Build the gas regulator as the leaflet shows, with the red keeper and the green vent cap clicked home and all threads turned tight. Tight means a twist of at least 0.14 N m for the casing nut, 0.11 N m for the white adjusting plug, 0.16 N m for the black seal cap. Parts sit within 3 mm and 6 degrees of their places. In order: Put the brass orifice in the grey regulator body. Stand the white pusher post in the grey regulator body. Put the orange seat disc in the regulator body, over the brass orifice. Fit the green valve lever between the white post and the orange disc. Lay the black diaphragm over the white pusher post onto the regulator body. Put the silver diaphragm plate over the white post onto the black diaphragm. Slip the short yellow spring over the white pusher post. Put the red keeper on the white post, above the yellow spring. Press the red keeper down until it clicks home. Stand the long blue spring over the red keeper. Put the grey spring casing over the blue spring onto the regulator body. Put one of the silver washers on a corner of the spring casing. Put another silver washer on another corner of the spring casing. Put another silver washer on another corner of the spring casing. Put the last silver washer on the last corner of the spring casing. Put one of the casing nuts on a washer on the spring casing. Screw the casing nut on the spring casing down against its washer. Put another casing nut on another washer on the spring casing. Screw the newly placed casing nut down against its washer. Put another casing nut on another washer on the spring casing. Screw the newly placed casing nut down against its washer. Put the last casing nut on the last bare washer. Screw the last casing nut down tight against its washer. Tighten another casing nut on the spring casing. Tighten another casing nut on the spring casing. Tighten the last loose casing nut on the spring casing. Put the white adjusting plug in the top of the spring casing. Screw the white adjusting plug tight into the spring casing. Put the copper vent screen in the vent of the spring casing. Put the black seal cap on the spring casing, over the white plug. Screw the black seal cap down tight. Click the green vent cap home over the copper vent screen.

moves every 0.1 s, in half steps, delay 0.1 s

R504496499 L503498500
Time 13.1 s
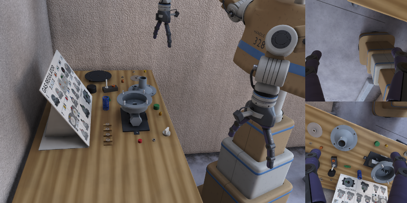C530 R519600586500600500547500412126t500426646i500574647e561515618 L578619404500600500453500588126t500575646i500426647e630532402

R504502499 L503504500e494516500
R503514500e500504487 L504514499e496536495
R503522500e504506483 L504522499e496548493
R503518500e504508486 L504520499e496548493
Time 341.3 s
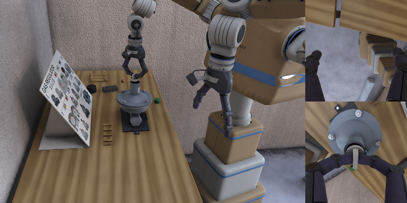C530 R489623521501600500413500550003t500489629i500508630e508529567 L547597406500600500459500591126t500575646i500426647e600517398

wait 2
R501498502
hold
R504498502500500503500
R504500502501500504500
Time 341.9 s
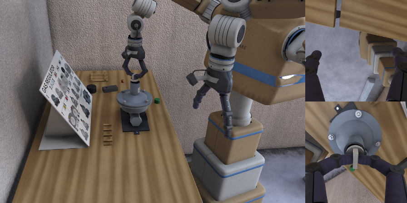C530 R489623520500600500414500550003t500489629i500508630e508529567 L547597406500600500459500591126t500575646i500426647e600517398

R504502502501500504500
R504506502
R504508502500500503500
R504510502
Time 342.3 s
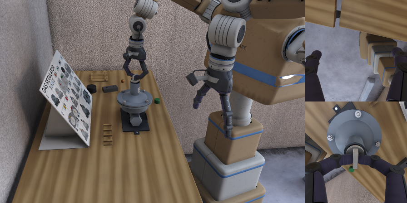C530 R489625520498600501414498550003t500489629i500508630e508529566 L547597406500600500459500591126t500575646i500426647e600517398

R503508500
R501508502
R501506502
hold
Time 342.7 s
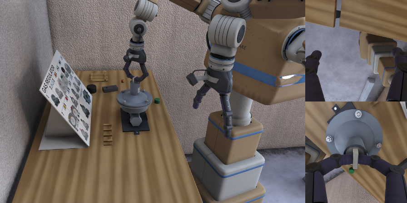C530 R489627520497600501413497550003t500489629i500508630e508530566 L547597406500600500459500591126t500575646i500426647e600517398

R501498502
hold
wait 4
R501498502498544501500
R501498502498590501500
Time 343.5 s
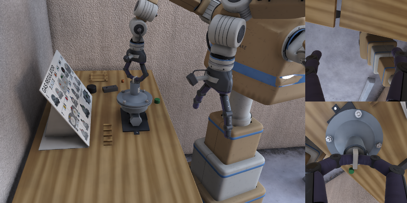C530 R489627520497600501415497553003t500489629i500508630e508530566 L547597406500600500459500591126t500575646i500426647e600517398

R501498502496610501500
R501498502496610501500
R500498500496608501500t500506497i500488493
R500498500496608501500
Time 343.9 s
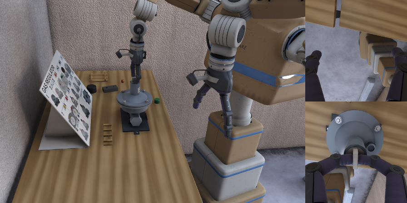C530 R489627521497600501479499598003t500489629i500508630e506534568 L547597406500600500459500591126t500575646i500426647e600517398

R500498500496608501500
R500498500497610500500e496514495
R500498500498610501500e501500492
R499500498497608503500
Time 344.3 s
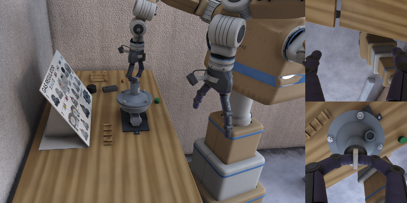C530 R490627521498600501556501583003t500489630i500509630e505538569 L547597406500600500459500591126t500575646i500426647e600517398

R499500498497610503500e500500494
R498500501496608501500e502498496
R498500501496610501500
R497498500496608501500e500500497
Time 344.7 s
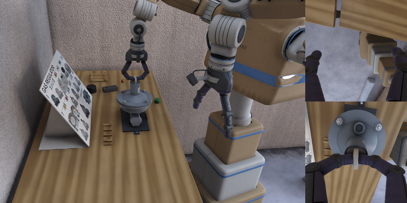C530 R490627520497600501599503515003t500489630i500509630e505537568 L547597406500600500459500591126t500575646i500426647e600517398

R498500501497608503500
R498500501497610503500e500500494
R498500501496610501500
R498498501496608501500e499504498
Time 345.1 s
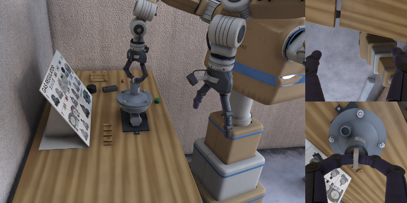C530 R490627520497600501585503447003t500489629i500509630e505538568 L547597406500600500459500591126t500575646i500426647e600517398

R497498503496610501500e502496496
R498500501497610503500
R500500503497610503500e500500494
R498498504496610501500
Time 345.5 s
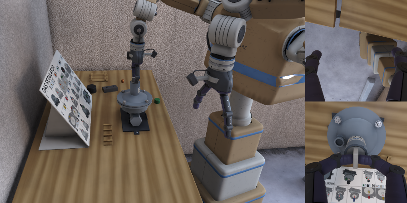C530 R490628520496600501510501401003t500489630i500509630e504538568 L547597406500600500459500591126t500575646i500426647e600517398

R498498504497608500500e500500497
R500500503497610500500e502498493
R501500504496608501500
R501500504496600501500
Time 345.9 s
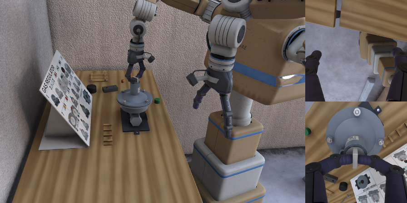C530 R489628520497600501434499424003t500489630i500508630e505538568 L547597406500600500459500591126t500575646i500426647e600517398

R501500504497562500500
R503500503500524500500
hold
hold
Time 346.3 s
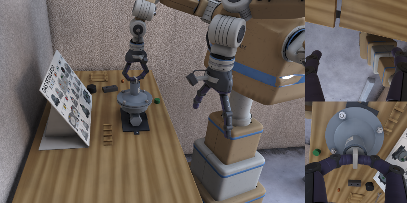C530 R489628520497600501411498455003t500489630i500508630e504540569 L547597406500600500459500591126t500575646i500426647e600517398

R501500502499496496500t500505498i500491494
R500498503499486493500t500502499i500497498
R503498503499448496500t500499500i500501500e503490495
R503498503499406498500t500497500i500503500
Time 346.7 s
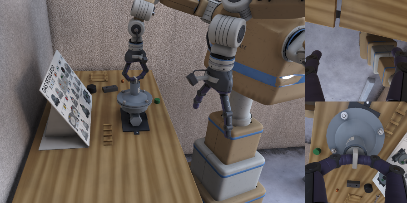C530 R489627520500600500415500447004t500488630i500508630e504540569 L547597406500600500459500591126t500575646i500426647e600517398

R503498503500388500500t500495500i500505500
R504496502500384500500t500487500i500515500
R504496502500384500500t500486500i500516500e510478487
R504496502500386500500t500490500i500512500
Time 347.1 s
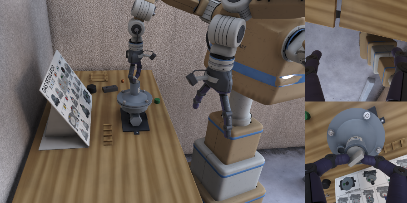C530 R489627520500600500482500402023t500478630i500518630e505537568 L547597406500600500459500591126t500575646i500426647e600517398

R503496500500386500500t500500499i500503500
R501498502500388500500t500504500i500498500
R501498502500388500500e502496493
R503498503500384500500e499504496
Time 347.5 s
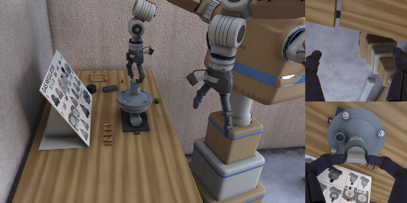C530 R490627520500600500561500421032t500475630i500524630e507533567 L547597406500600500459500591126t500575646i500426647e600517398

R503498503500384500500
R503498503500384500500e500502494
R503496500500386500500
R503498500500384500500e499504493
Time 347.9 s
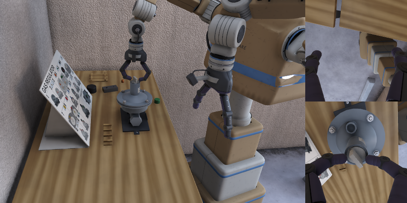C530 R490627520500600500600500494030t500476630i500523630e507532567 L547597406500600500459500591126t500575646i500426647e600517398

R501498502500384500500
R501498502500388500500e497506497
R501496502500386500500
R503498503500384500500e499504496
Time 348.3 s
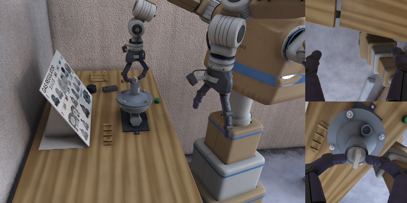C530 R490627520500600500569500572030t500476630i500523630e507532566 L547597406500600500459500591126t500575646i500426647e600517398

R503498503500386500500
R503498503500386500500e497508497
R503496500500386500500
R501498502500384500500e497506497
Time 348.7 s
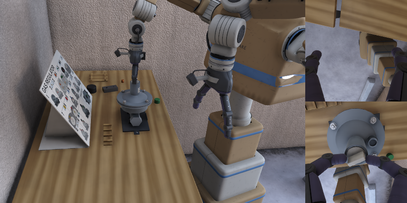C530 R490627520500600501491499600030t500476630i500523630e507532566 L547597406500600500459500591126t500575646i500426647e600517398

R501496502500384500500
R501498502499384498500t500501499i500497499e499504496
R504498502499386498500t500504498i500492497
R503498503500394500500t500507497i500488495
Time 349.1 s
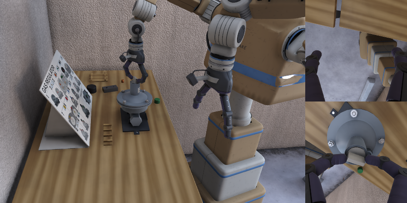C530 R490628520500600500418500558028t500477630i500522630e507532566 L547597406500600500459500591126t500575646i500426647e600517398

R501496502500434500500t500505498i500492497
R501498502500474500500t500496502i500506503
Ri500510504
hold
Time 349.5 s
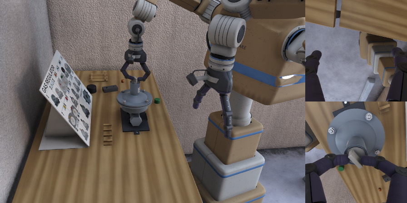C530 R490627520500600500402500521021t500479629i500517629e508530566 L547597406500600500459500591126t500575646i500426647e600517398

Rt500506501i500496501
Rt500508500i500495500
Rt500507500i500495500
Ri500495500
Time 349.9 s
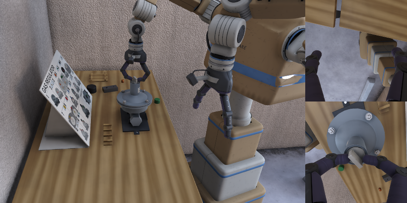C530 R490628520500600500402500521019t500483630i500518631e508530566 L547597406500600500459500591126t500575646i500426647e600517398

Rt500497500i500495500
Ri500495500
Ri500495500
Ri500495500
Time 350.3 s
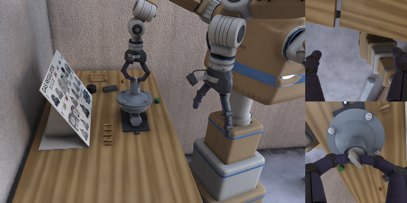C530 R489627520500600500402500521016t500481630i500513631e508530566 L547597406500600500459500591126t500575646i500426647e600517398

R504496502t500502499i500498499
Rt500506498i500494496
Rt500508496i500490493
Rt500507496i500488492
R504498502500506500500t500506497i500488493
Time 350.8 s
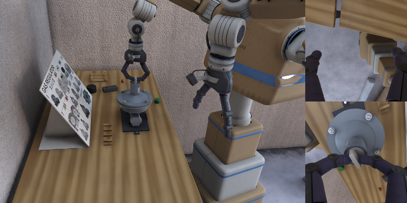C530 R489627520500600500402500521008t500486628i500511630e508530566 L547597406500600500459500591126t500575646i500426647e600517398

R504496502500544500500t500505499i500489494
R503496500500584500500
R503498500500606500500t500505499i500488494
R503498500500608500500t500505498
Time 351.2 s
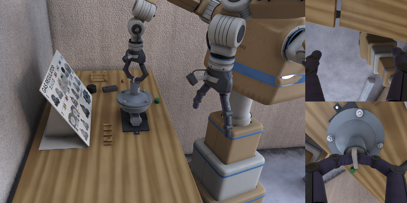C530 R489627520500600500414500550005t500488628i500509630e507532567 L547597406500600500459500591126t500575646i500426647e601517398

R503498500501610502500
R504498499501606502500i500488493
R503498497498606501500
R502498499498606501500
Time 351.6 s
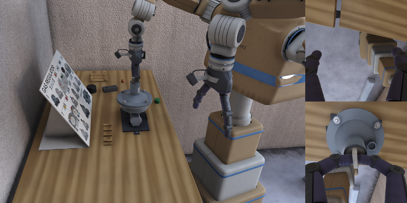C530 R490627521500600501486499599004t500488629i500509630e505536568 L547597406500600500459500591126t500575646i500426647e600517398

R502498499500608500500e498508494
R502498499501608502500
R502498499501610502500e500500494
R500498500498608501500e502498496
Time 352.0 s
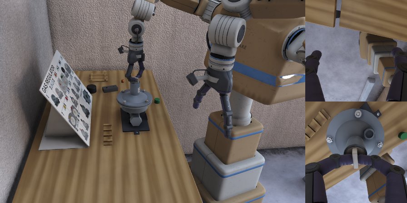C530 R490627521500600501562499578004t500488629i500509630e504538568 L547597406500600500459500591126t500575646i500426647e600517398

R500498500498606501500
R500498500500608500500e500500494
R500498500500608500500
R500498500501608502500e502496493
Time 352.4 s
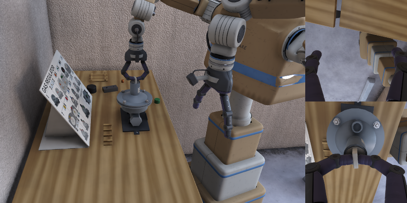C530 R490627520501600500599499511004t500488629i500509630e504538569 L547597406500600500459500591126t500575646i500426647e600517398

R498498501501608502500
R498498501501610502500e500502494
R500498503498610501500e500500497
R500498503498608501500
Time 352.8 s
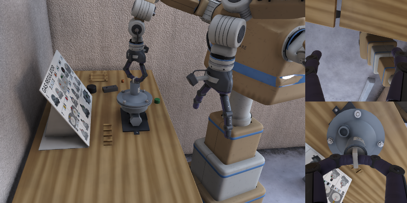C530 R490628520500600501576500435004t500488629i500509630e504538568 L547597406500600500459500591126t500575646i500426647e600517398

R500498503500606500500e500500494
R500498503500608500500
R501498504500608500500e500500494
R501498504500608500500
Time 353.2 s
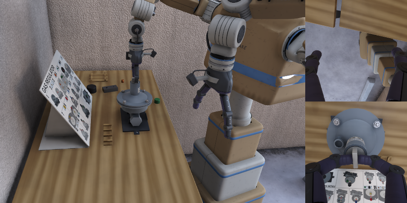C530 R490628520500600500507500400004t500488629i500509630e504539568 L547597406500600500459500591126t500575646i500426647e600517398

R501498504500606500500e500500494
R503498503500608500500e502498493
R503498503500608500500
R503498503500600500500
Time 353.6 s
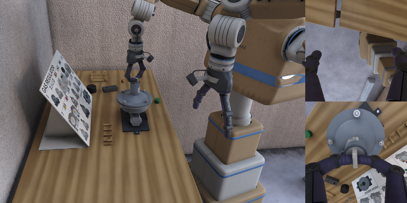C530 R489628520500600500433500425004t500488629i500509630e504538568 L547597406500600500459500591126t500575646i500426647e600517398

R503498503500564500500
hold
R504498502i500490495
R504498502500500500500t500502499i500494497
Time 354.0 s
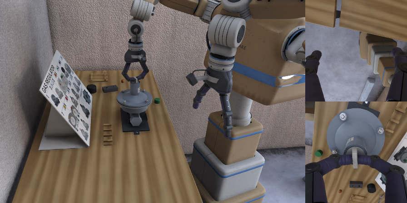C530 R489628520500600500410500456004t500488629i500509630e504541569 L547597406500600500459500591126t500575646i500426647e600517398

hold
Ri500495498
R504498502500496500500t500501500i500498499
R504498502500486500500t500499500i500501500
R504498502500448500500t500497500i500503500e504488492
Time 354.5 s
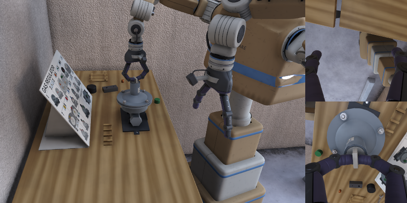C530 R490628520501600500411501454005t500488629i500509631e504541569 L547597406500600500459500591126t500575646i500426647e600517398

R504498502500410500500t500495500i500505500
R504498502500390500500t500489501i500514499
R503498500500386500500t500492501i500513499e508482491
R501496502500386500500i500508500
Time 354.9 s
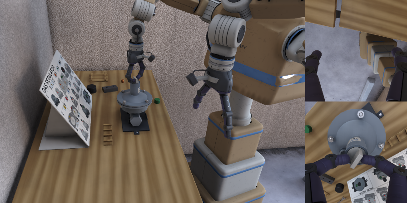C530 R490628520500600501459501409022t500480629i500518630e504538568 L547597406500600500459500591126t500575646i500426647e600517397

R501496502499386498500t500498500
R501498502499388498500
R501498502500386500500
R501498502500386500500
